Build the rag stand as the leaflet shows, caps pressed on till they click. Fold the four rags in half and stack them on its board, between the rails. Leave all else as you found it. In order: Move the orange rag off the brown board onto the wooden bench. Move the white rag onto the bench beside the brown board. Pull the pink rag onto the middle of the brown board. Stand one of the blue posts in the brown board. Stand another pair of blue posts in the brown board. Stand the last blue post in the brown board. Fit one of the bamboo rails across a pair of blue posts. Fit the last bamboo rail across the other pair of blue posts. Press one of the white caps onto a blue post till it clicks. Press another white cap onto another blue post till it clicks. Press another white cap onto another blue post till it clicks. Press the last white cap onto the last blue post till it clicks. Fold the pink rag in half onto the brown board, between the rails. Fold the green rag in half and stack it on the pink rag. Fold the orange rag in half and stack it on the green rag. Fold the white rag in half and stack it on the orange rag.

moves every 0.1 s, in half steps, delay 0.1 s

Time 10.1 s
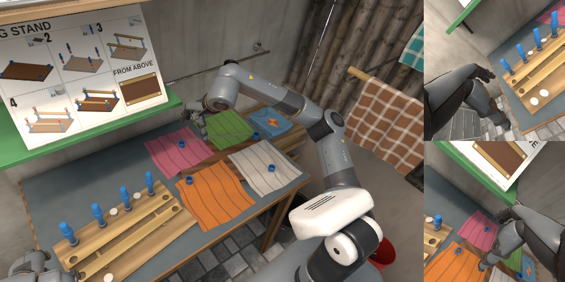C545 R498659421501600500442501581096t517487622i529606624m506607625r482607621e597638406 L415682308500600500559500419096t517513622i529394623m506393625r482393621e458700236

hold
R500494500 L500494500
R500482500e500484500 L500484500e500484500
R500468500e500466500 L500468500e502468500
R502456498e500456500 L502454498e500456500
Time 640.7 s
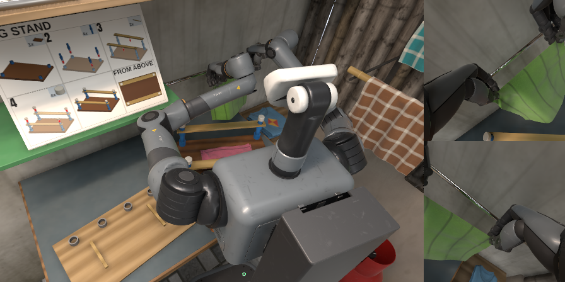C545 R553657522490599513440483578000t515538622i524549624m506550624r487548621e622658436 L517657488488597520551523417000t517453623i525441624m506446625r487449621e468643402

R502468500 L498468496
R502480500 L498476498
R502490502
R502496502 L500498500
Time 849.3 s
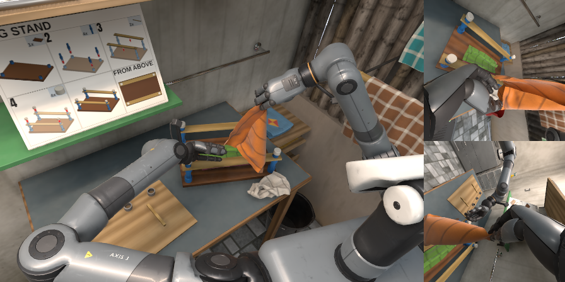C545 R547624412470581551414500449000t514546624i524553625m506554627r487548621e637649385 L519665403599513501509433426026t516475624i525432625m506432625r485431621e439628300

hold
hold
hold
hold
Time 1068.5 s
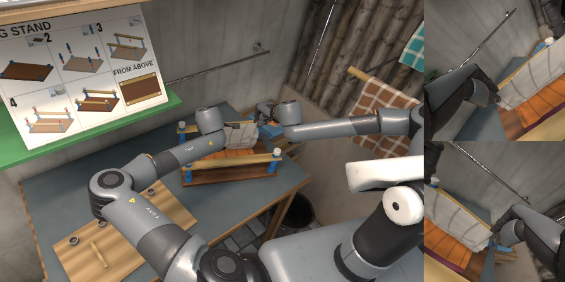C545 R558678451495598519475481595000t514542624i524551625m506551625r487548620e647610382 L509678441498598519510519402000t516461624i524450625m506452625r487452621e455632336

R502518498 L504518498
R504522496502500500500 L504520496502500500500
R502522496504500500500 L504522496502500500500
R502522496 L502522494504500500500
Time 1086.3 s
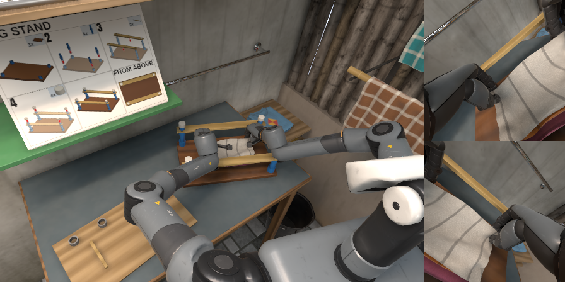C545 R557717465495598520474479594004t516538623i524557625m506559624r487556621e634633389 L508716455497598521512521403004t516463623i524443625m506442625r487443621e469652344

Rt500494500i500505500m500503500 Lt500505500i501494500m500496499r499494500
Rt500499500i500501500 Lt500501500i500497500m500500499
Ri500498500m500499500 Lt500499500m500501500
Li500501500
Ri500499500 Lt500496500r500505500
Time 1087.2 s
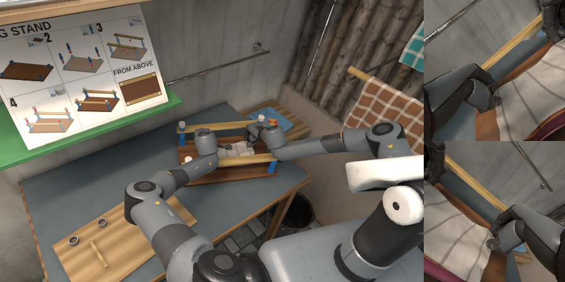C545 R557717465495598520474479594017t517530624i525563625m506563624r486563621e634633389 L508716455497598521512521403013t517467623i525438624m506438624r486439621e468652344

hold
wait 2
R500492500498502500500 L500492500
R500482500 L500482500
R502472500500500500500 L498472500e492478501
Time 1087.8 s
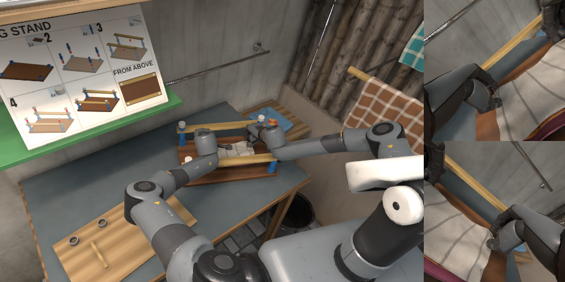C545 R557715465495598519475480595017t517530624i525563625m506563624r486563621e634632389 L508715455497598521512521403016t517470623i525437625m506437625r486437621e468651344

R502466500 L498466500
R500462500 L498462498
R500462498 L500462496500500498500
R502462496 L498462496
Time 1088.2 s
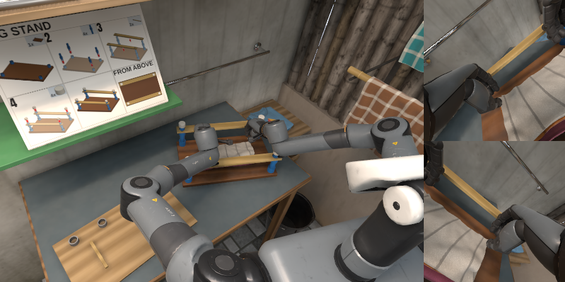C545 R557709465495598520475480595017t517530624i525563625m506563624r486563621e636628389 L507709455497598521512521403016t517470623i525437625m506437625r486437621e466647344

R500462494 L500462494
R502462494502500500500 L500462492
R500462492e510472495 L502462492
R502464492502498500500e508470495 L502464492502502500500
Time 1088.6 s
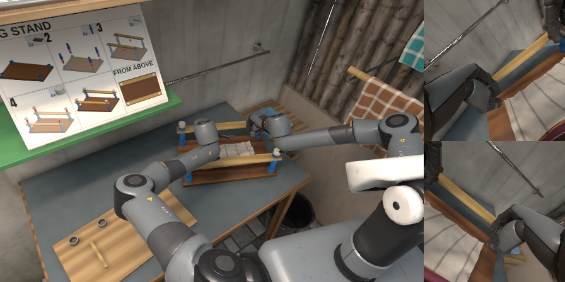C545 R557701464494598520475479595017t517530624i525563625m506563624r486563621e638623388 L507701454498598521512521403016t517470623i525437625m506437625r486437621e464643343

R502462492 L500464492
R502462492 L500464492e488476493
R500464492 L502462494502500500500e492474498
R500464492502500500500 L502464492
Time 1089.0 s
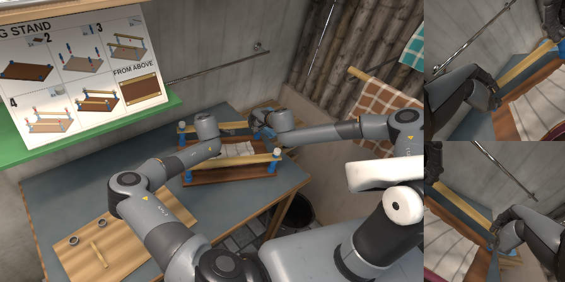C545 R558692462494598521474478594017t517530624i525563625m506563624r486563621e641616386 L508692452498597523511523403016t517470623i525437625m506437625r486437621e461638341

R502464492 L500464492
R502466494 L500468492
R500470494500498500500 L500470494
R500478496 L500478496502502500500
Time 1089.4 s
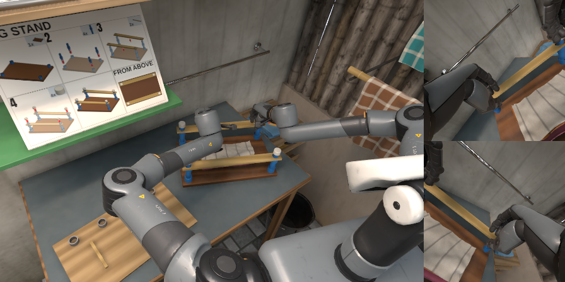C545 R558685461494597522474477594017t517530624i525563625m506563624r486563621e643614385 L508685451498597523511523403016t517470623i525437625m506437625r486437621e460635341

R500486498 L502484498
R500492498502500500500
hold
hold
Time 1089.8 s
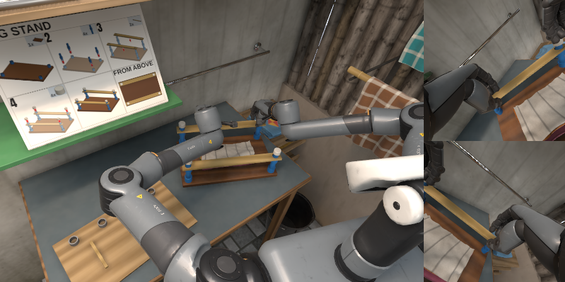C545 R558682460494597523473476594017t517530624i525563625m506563624r486563621e644612384 L508682450498597524510524404016t517470623i525437625m506437625r486437621e459634340

hold
R500492494t499495500i501506500m500505500r499506500 L501490490502502500500t500505500i501494500m500495500r500495500
R501480486500498500500t499489500i501511500m500511500r499510500 L503476478504506498500t500511500i501489500m500489500r499490500
R501468478500496500500t500485500i501515500m500514500r499511501 L504462466508510497500t500515500i501485500m500487500r499490500
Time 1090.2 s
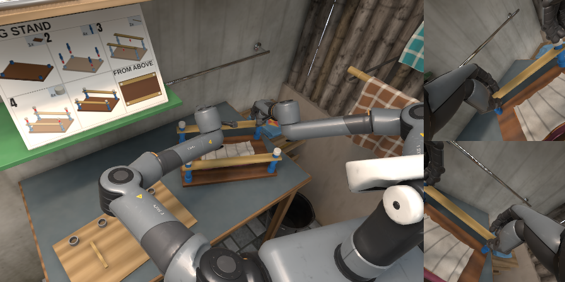C545 R558681460494597523474476593019t517529624i525564625m506564624r486565621e644612384 L508681450498597525510525404019t517471623i525436625m506435625r486435621e458634339

R502460472500496500500t500483500i502517500m500517500r499513501 L505452456510512495500t500517500i502483500m500486500r499487500
R504456468500496500500t500482500i502517500m500517500r499514501 L505452452508512495500t500518500i502483500m500484500r499486501
R506458468500496500500t500482500i502517500m500518500r499516501e521472479 L507456450506512496500t500518500i502483500m500482500r499484501e469476456
R512462469500494502500t500485500i501515500m500516500r498516499e526472476 L507462448506512496500t500514501i501485500m500482500r498482500e471474456
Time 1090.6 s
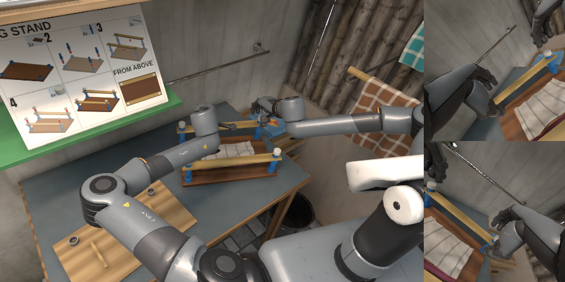C545 R559673454493597523471476593059t517509624i527585625m506584625r484581622e648608381 L509672441504595531503531405058t517490624i527415625m506417625r484419621e451631331

R516464469502494502500t500490500r499514499e532480474 L507466444504512496500t500510500r499486499
R522466467504494500500 L508470440502508498500m500495499
R524468465504494500500 L508474438502508498500
R528472466502496502500 L508476438500508498500
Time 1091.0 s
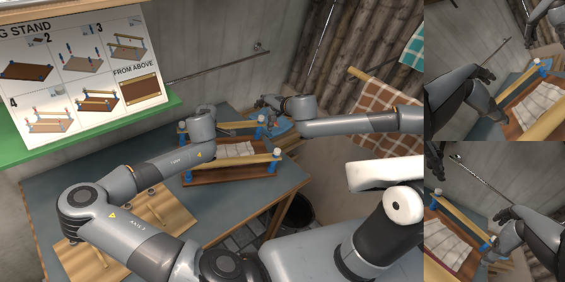C545 R562665447491597524467474591090t516494624i528600625m506600625r483599621e655603375 L511664429508594534496535406089t517506624i528400625m506400625r483401621e446626321

R530476466504496502500 L508478438500506498500
R532476466504494500500 L508478438500506500500
R532476466504494500500 L508478438500506500500
R532474466504494502500 L508476438500506498500
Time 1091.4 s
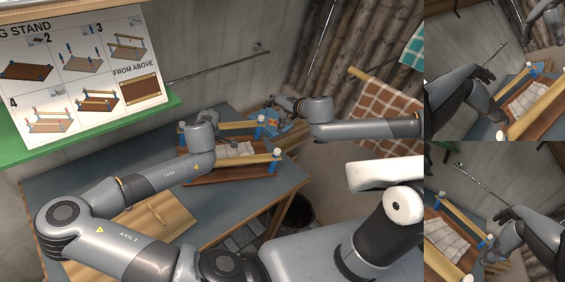C545 R568659440489596527464471589090t516494624i528600625m506600625r483600621e664603367 L513659416511593535491536407089t517506624i528400625m506400624r483400621e442622310

R530476468504494502500 L508480440500506498500
R521484477 L509486458500506500500e494500468
R511492489500498500500 L507492476e493528486
R506498496500498500500 L503498488500502500500e492550494
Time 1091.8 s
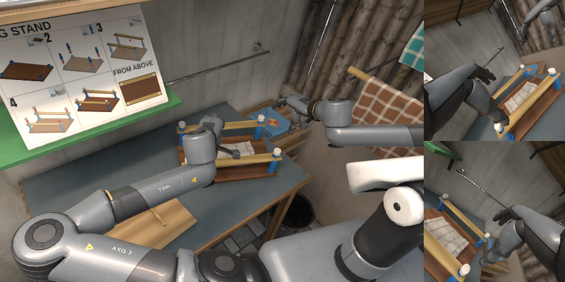C545 R574654433486595529461467586090t516494624i528600625m506600625r483600621e672603359 L515654404513593536488537408089t517506624i528400625m506400624r483400621e440619300

R506498496 L527500492502510504500e502600526
R506496492 L545492491504514506500e521670553
R509494491502500500500 L511486487502504500500e554720541
R508494493502498500500 L471490486500492496500e591724522
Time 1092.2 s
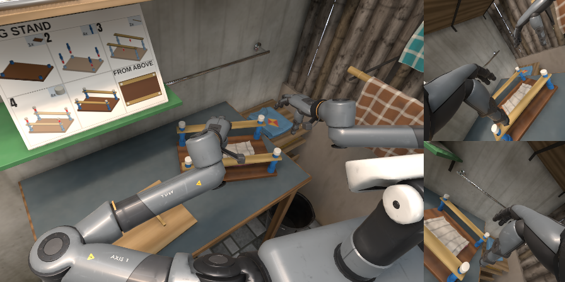C545 R576653432486594530461467586090t516494624i528600625m506600625r483600621e673603357 L520653401513592536481538409089t517506624i528400625m506400624r483400621e441641305

R506492492 L473490488502494500500e624692530
R506494492 L489494487502498502500e652656544
R508496495 L497502488496498500500e642608539
L500504492e583550523
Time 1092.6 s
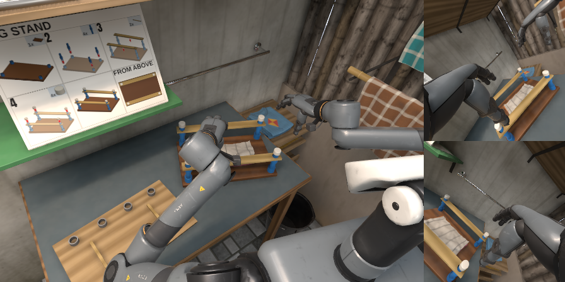C545 R577652430486594530460466585090t516494624i528600625m506600625r483600621e675603354 L515651398514592537485539409089t517506624i528400625m506400624r483400621e466683311

Le525512510
hold
hold
hold
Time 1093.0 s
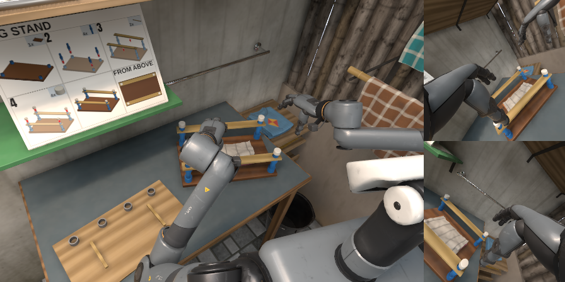C545 R578652430485594530460466585090t516494624i528600625m506600625r483600621e675603353 L515652397514592535486537408089t517506624i528400625m506400624r483400621e477690314

hold
L506498500
R502500500
L500500500
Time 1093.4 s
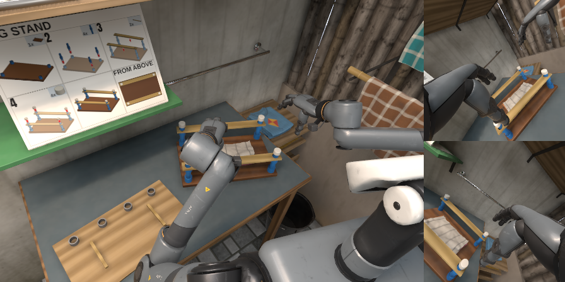C545 R578652430485594530460467585090t516494624i528600625m506600625r483600621e675603353 L515652397514593535485537408089t517506624i528400625m506400624r483400621e476690314

hold
hold
hold
hold
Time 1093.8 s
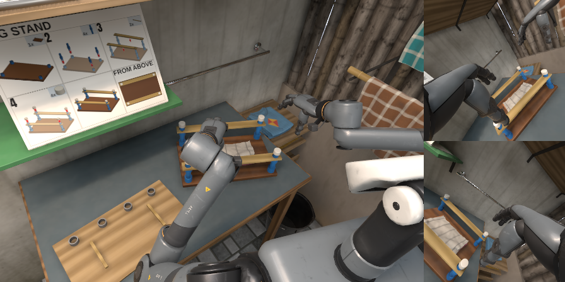C545 R578652430485594530460467585090t516494624i528600625m506600625r483600621e676603353 L515652397514593535485537408089t517506624i528400625m506400624r483400621e476690314

hold
hold
hold
hold
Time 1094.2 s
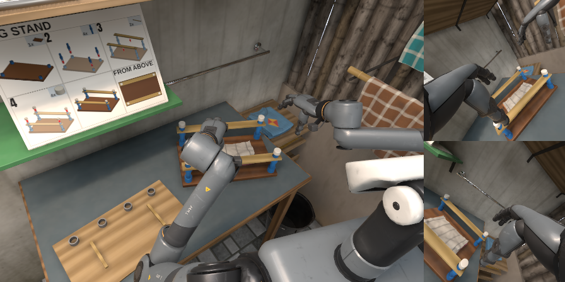C545 R578652430486594530460467585090t516494624i528600625m506600625r483600621e676603353 L515652397514593535485537408089t517506624i528400625m506400624r483400621e476690314

done
